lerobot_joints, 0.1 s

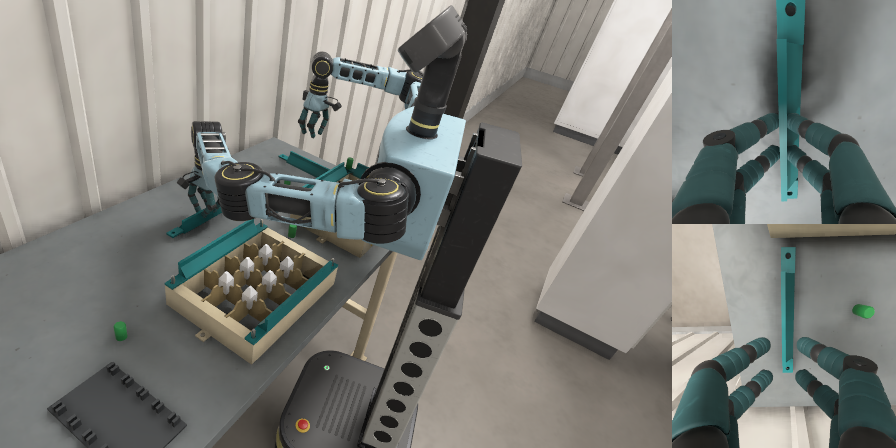R joints 108 84 -104 104 93 -93 -55, 424 -428 150, 0 0 -100, 26 97 0, 24, tips 19 -20 131, 19 20 131, -19 19 131, -19 -19 131. L joints 79 7 -86 58 -101 86 37, 554 18 43, 0 0 -100, 97 -25 0, 3, tips 19 8 131, 19 -11 131, -19 -10 131, -19 9 131. Torso joints 705. Base. Camera 17 898 760, 16 -80 -57, -94 -31 17
{"right_j1.pos": 107.9, "right_j2.pos": 83.7, "right_j3.pos": -104.0, "right_j4.pos": 104.3, "right_j5.pos": 92.6, "right_j6.pos": -93.2, "right_j7.pos": -54.6, "right_grip.pos": 21, "right_thumb_x.pos": 18.6, "right_thumb_y.pos": -20.2, "right_thumb_z.pos": 130.7, "right_index_x.pos": 18.6, "right_index_y.pos": 19.9, "right_index_z.pos": 130.8, "right_middle_x.pos": -18.6, "right_middle_y.pos": 19.4, "right_middle_z.pos": 130.8, "right_ring_x.pos": -18.6, "right_ring_y.pos": -19.5, "right_ring_z.pos": 130.8, "left_j1.pos": 78.7, "left_j2.pos": 6.5, "left_j3.pos": -86.3, "left_j4.pos": 58.0, "left_j5.pos": -101.0, "left_j6.pos": 85.9, "left_j7.pos": 36.8, "left_grip.pos": 3, "left_thumb_x.pos": 18.6, "left_thumb_y.pos": 8.4, "left_thumb_z.pos": 131.0, "left_index_x.pos": 18.6, "left_index_y.pos": -10.9, "left_index_z.pos": 130.8, "left_middle_x.pos": -18.6, "left_middle_y.pos": -10.0, "left_middle_z.pos": 131.3, "left_ring_x.pos": -18.6, "left_ring_y.pos": 9.1, "left_ring_z.pos": 131.4, "t1.pos": 704.9, "forward.pos": 0.0, "left.pos": 0.0, "turn_left.pos": 0.0}

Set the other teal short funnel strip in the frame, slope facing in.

{"right_j1.pos": 107.9, "right_j2.pos": 83.8, "right_j3.pos": -103.9, "right_j4.pos": 104.4, "right_j5.pos": 92.6, "right_j6.pos": -93.2, "right_j7.pos": -54.5, "right_grip.pos": 22, "right_thumb_x.pos": 18.6, "right_thumb_y.pos": -20.1, "right_thumb_z.pos": 130.6, "right_index_x.pos": 18.6, "right_index_y.pos": 20.2, "right_index_z.pos": 130.9, "right_middle_x.pos": -18.6, "right_middle_y.pos": 20.0, "right_middle_z.pos": 130.7, "right_ring_x.pos": -18.6, "right_ring_y.pos": -20.2, "right_ring_z.pos": 130.6, "left_j1.pos": 81.4, "left_j2.pos": 7.5, "left_j3.pos": -84.9, "left_j4.pos": 60.1, "left_j5.pos": -99.6, "left_j6.pos": 88.9, "left_j7.pos": 37.7, "left_grip.pos": 0, "left_thumb_x.pos": 18.6, "left_thumb_y.pos": -5.1, "left_thumb_z.pos": 124.5, "left_index_x.pos": 18.6, "left_index_y.pos": 7.6, "left_index_z.pos": 121.3, "left_middle_x.pos": -18.6, "left_middle_y.pos": 10.5, "left_middle_z.pos": 120.5, "left_ring_x.pos": -18.6, "left_ring_y.pos": -9.5, "left_ring_z.pos": 120.6, "t1.pos": 705.0, "forward.pos": 0.1, "left.pos": -0.1, "turn_left.pos": 0.0}
